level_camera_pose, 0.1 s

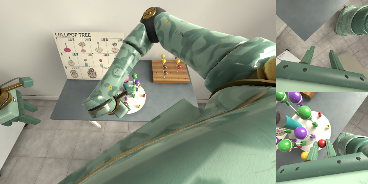R -64 491 215, 27 89 37, 71 8 -70, 24. L -395 405 134, 0 100 0, 57 0 -82, 48. Base. Head -33 60. Camera 638, 0 86 51, 100 0 0
R484623304527589537571508430024 L401601284500600500557500418048 B500500500 E500500

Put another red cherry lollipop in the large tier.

R484624304526589537571508430000 E501500
